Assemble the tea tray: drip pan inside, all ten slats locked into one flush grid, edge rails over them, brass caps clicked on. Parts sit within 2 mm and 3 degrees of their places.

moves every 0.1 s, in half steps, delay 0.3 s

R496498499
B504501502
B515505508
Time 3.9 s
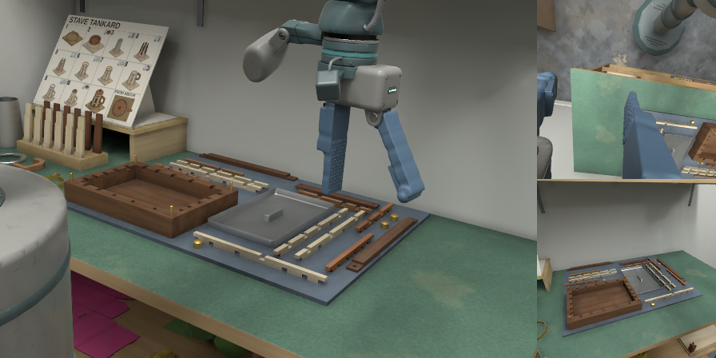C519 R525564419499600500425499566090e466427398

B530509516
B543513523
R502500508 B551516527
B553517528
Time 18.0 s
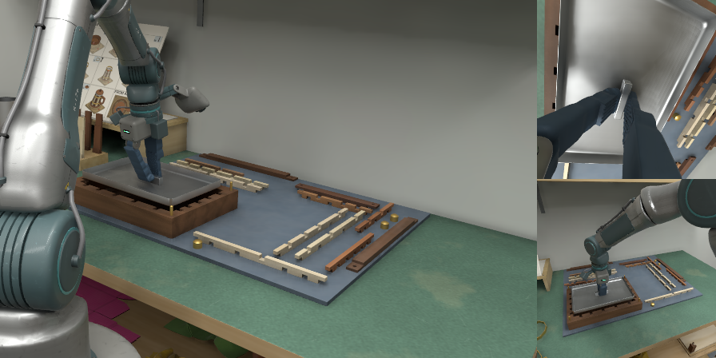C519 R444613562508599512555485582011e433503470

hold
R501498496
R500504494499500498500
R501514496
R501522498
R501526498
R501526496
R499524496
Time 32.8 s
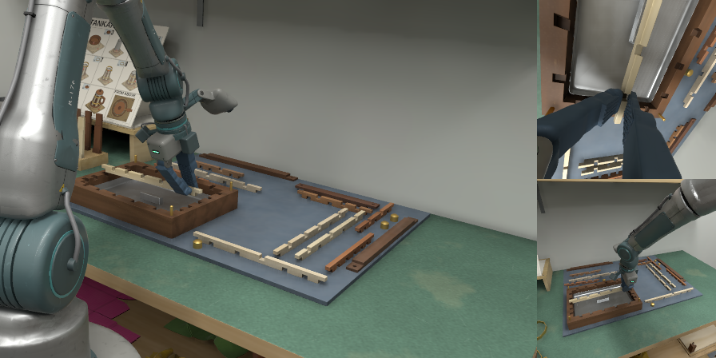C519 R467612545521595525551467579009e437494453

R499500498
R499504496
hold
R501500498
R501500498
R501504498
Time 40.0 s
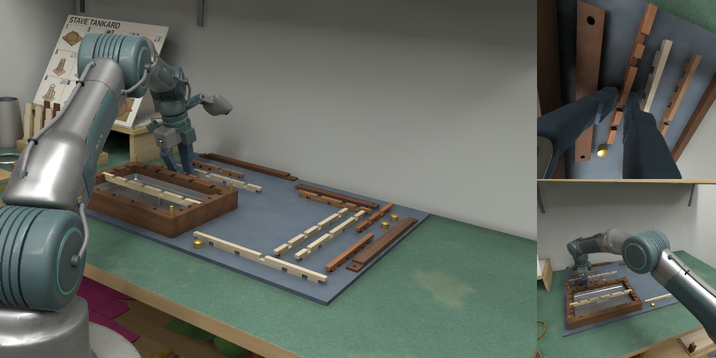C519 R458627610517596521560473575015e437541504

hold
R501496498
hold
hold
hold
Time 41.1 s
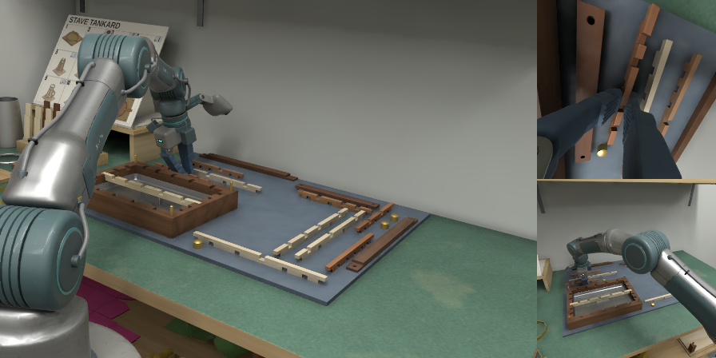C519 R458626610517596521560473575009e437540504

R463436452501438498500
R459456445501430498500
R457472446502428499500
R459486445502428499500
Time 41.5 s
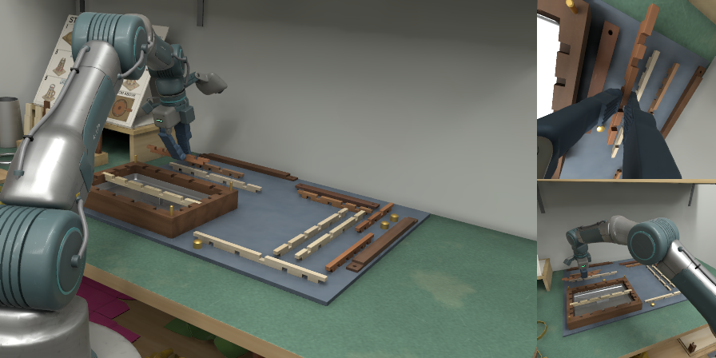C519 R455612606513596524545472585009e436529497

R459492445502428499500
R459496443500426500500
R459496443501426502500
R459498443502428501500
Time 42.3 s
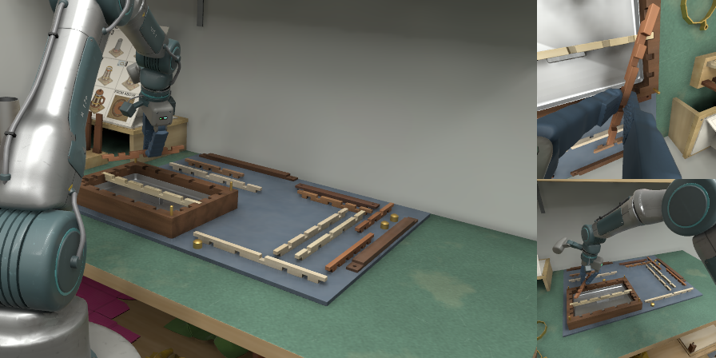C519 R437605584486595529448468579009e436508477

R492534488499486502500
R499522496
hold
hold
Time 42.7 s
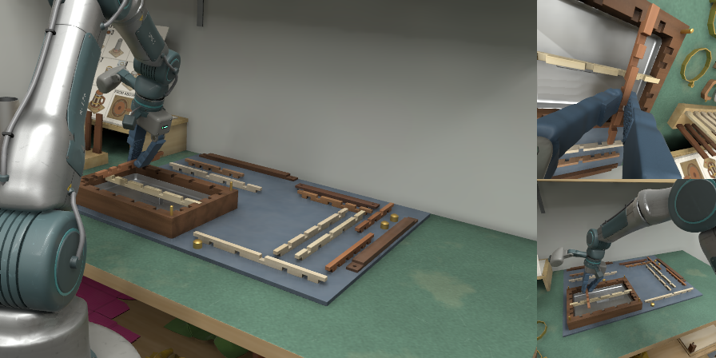C519 R431610575475594523422467552009e436507476

hold
hold
hold
R501500496499498498500
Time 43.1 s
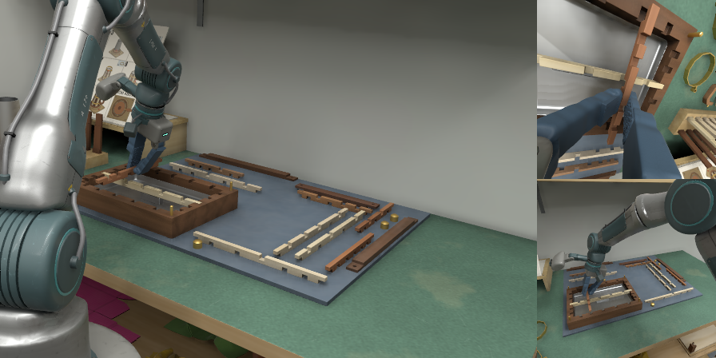C519 R430613575474594522421466551009e436508477

R501504496499498496500
hold
R501502496499500498500
R501502496
R501504498
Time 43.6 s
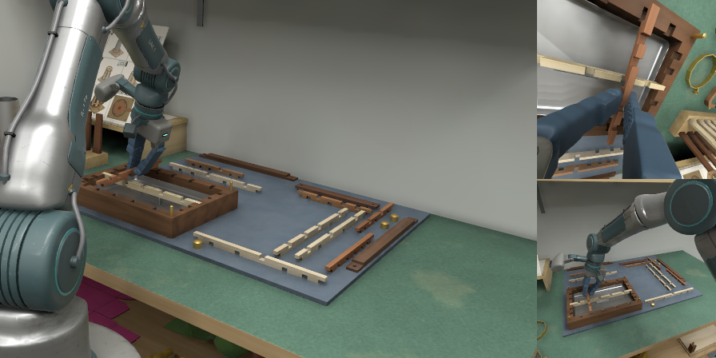C519 R430614575475595521420468551009e436508477

R499504498
R501506498
R501506498
R501506498
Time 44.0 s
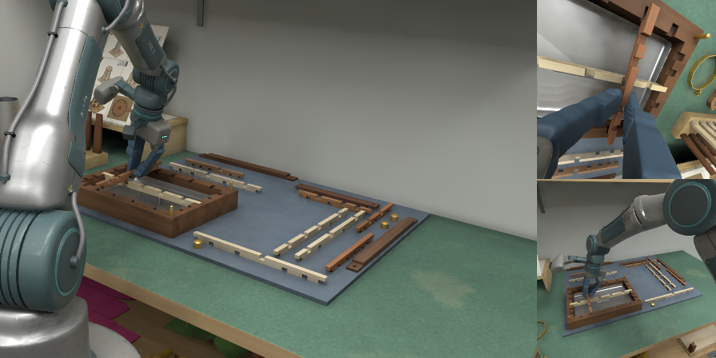C519 R430615575476595521420469551009e436508478

R498504494
R498502492
R498500494
R499502498498500501500
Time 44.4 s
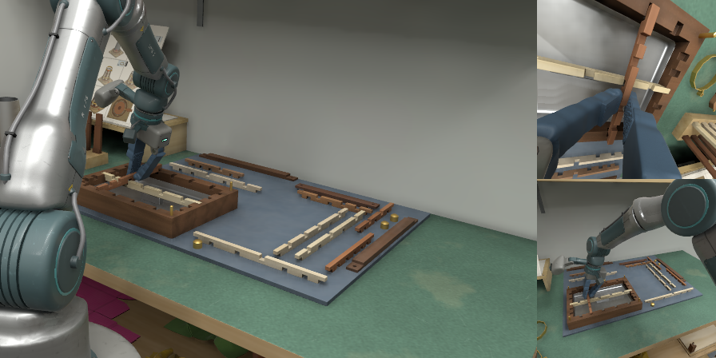C519 R430617575476595521420468551009e436509478

R499506498497500503500
R499506498497500503500
R501504496497500503500
R501504498
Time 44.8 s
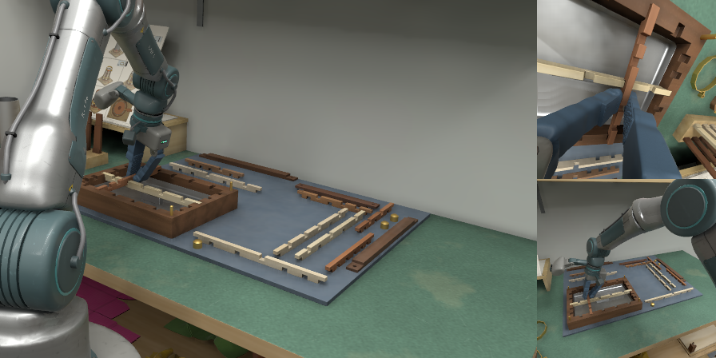C519 R430618575475595520420469551009e436509479

R501502498498500501500
hold
hold
R499496496500500500510
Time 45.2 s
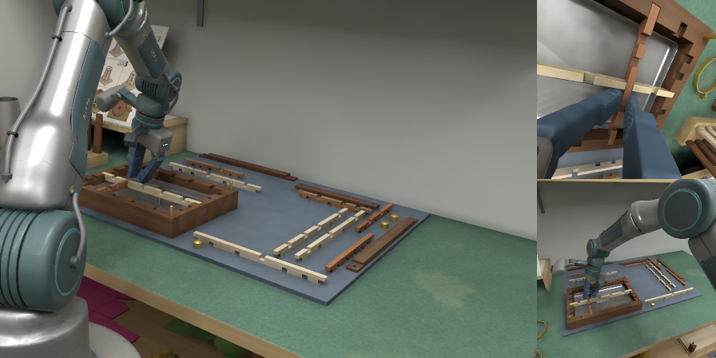C519 R430619575474595517421468552009e437511480

R499496498500500500505
hold
R501498498
hold
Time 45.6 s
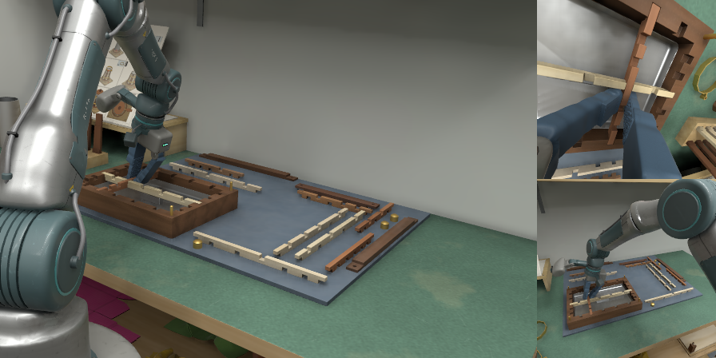C519 R430619574474595517421469552013e437511481

hold
hold
R499496498
R498498499
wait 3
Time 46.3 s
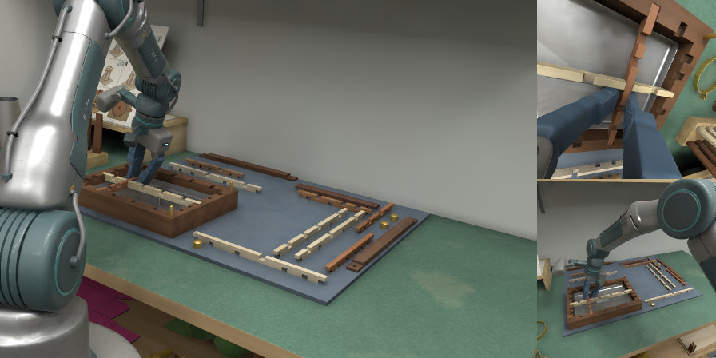C519 R430619575474595517421469552014e437511481

R501480498
R505462494
R522450483
R546452466
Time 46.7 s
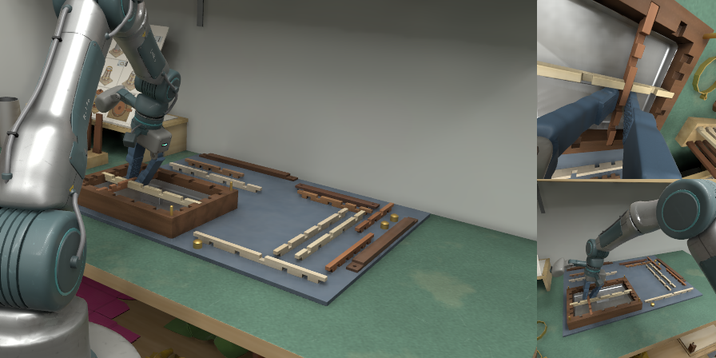C519 R430619575474595517421469552014e436511481

R575468449
R596486435
R605498430
R604498428498502499500
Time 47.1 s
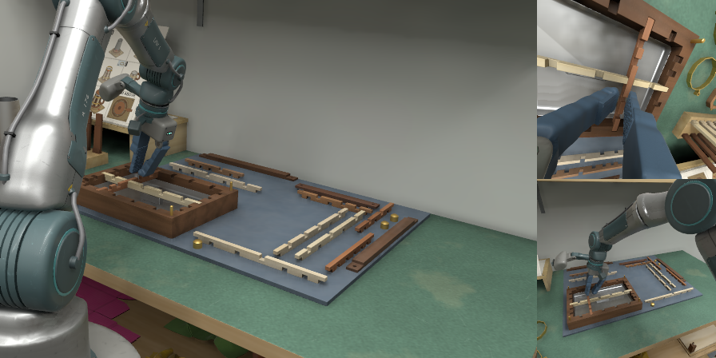C519 R434611572474595517421469552014e438507476

R604498428
R606498428
R606498428
R606498428497500497500
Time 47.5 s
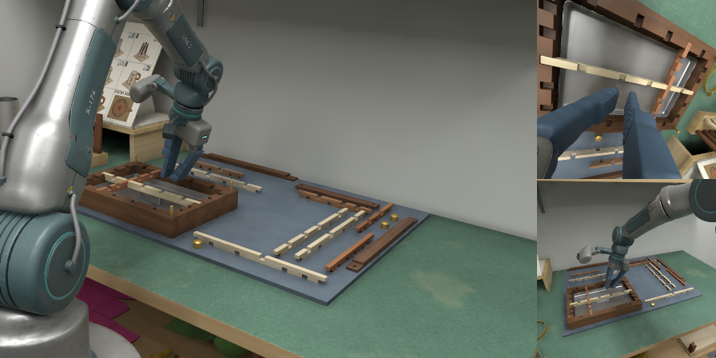C519 R455610558474595518421468552014e446502467

R607498430
R605498430
R605498430
R604498428497500497500
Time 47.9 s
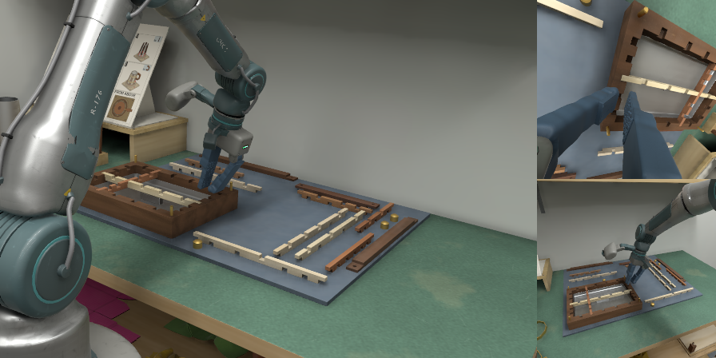C519 R477610543474595517421469553014e454500460

R606500428
R603502431497502497500
R593514440
R574528452
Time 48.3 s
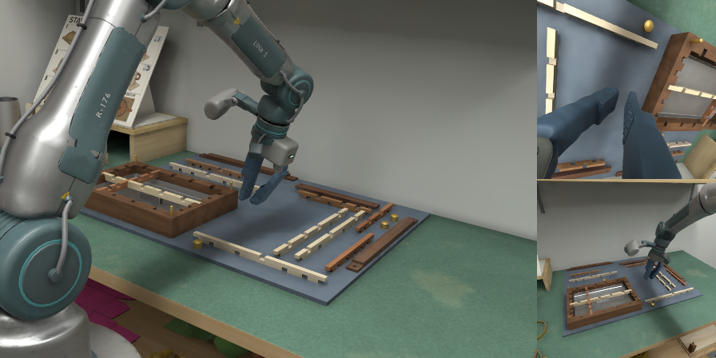C519 R499609529475595517421470553014e462500455

R542538471
R513536488
R499522498
hold
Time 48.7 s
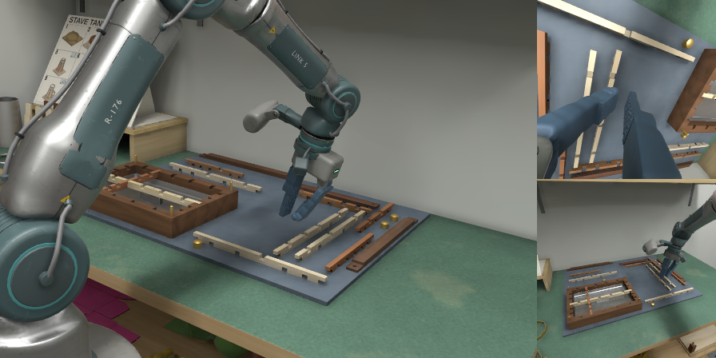C519 R519613517476596516421471554014e472503452

hold
hold
hold
hold
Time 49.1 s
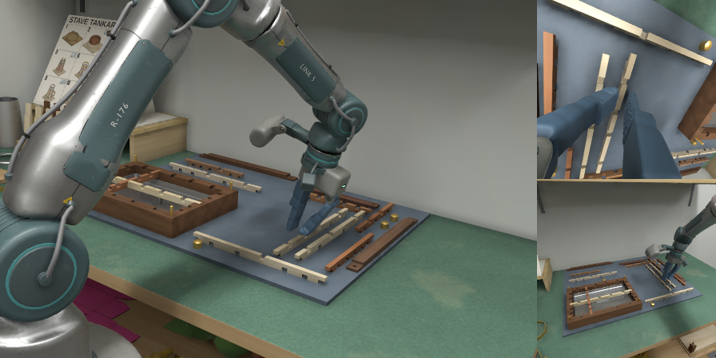C519 R521618515476596516421471554014e474505453

R496498501
hold
R496498499
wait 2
R496504501
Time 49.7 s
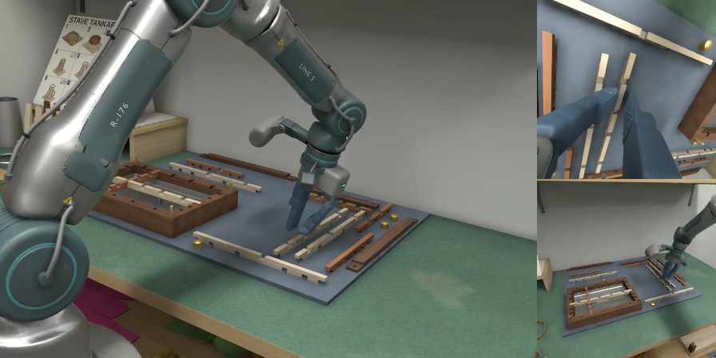C519 R520618515476596516421472554014e474505453

R494512502
R492518502
R492520502
R494518500
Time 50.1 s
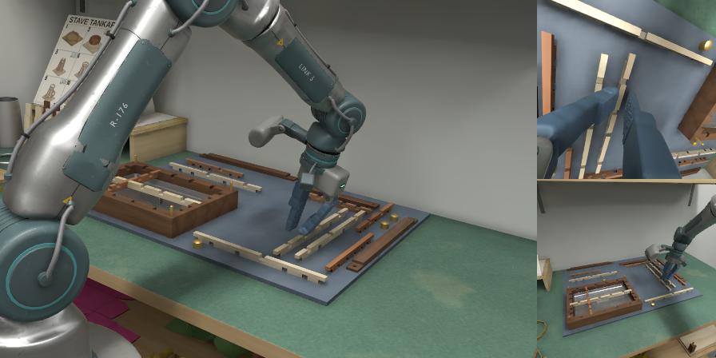C519 R520618515476596516421472554014e474505453

R496518499
R498516499
R500512500
R499508498
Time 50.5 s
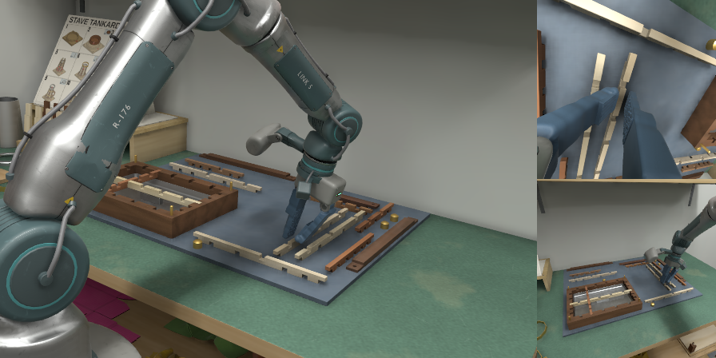C519 R519623516476596516421472554014e475506455

R498504499
hold
hold
R500498500500500500486
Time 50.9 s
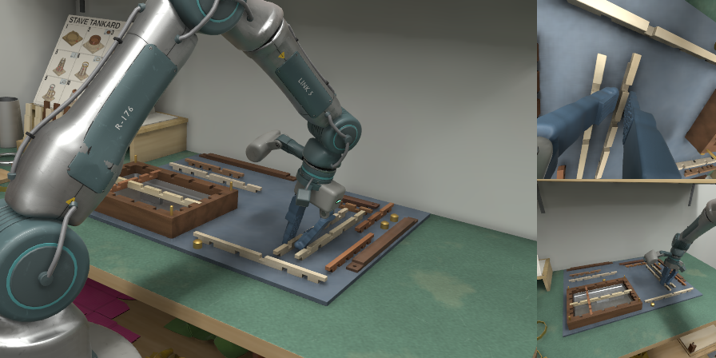C519 R519626516476596516421472554014e476507456

hold
hold
hold
hold
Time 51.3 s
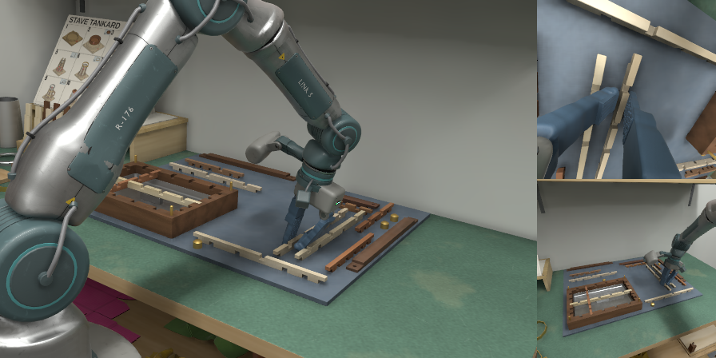C519 R519627516476596516421472554014e476507456

hold
R498482499
R496462499
R494436500499498498500
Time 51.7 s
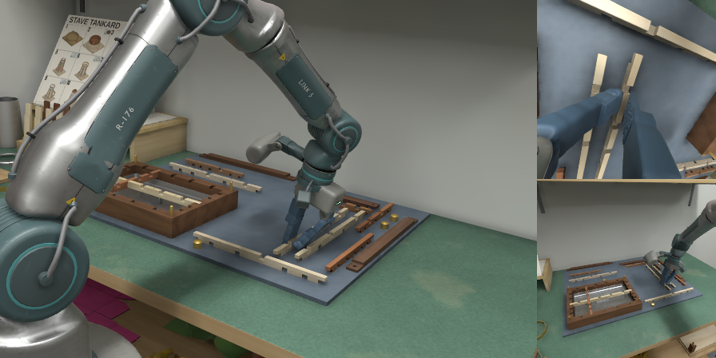C519 R519627516476596516421472554009e476508456

R486422502499492496500
R460424507495474489500
R432440516490456480500
R409464524490442478500
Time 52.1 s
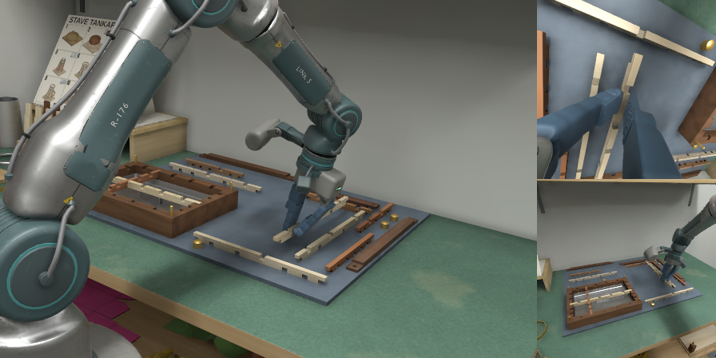C519 R519618516477596515420472553009e474505454

R401484526493438481500
R400496527494436487500
R399498525497434490500
R397498525499434496500
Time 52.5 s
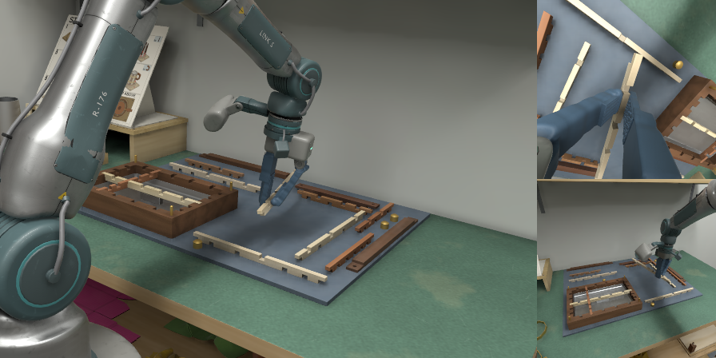C519 R504607520487599504404487524009e461499452

R395498526499434502500
R395498526495436510500
R397496525491436513500
R399498525487436518500
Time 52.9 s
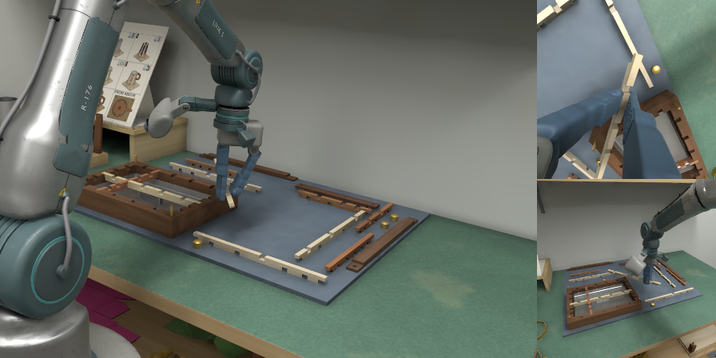C519 R483607525494600497403493477009e450496453

R402498522481440522500
R414502519479448523500
R431508512481458520500
R460520505487476512500
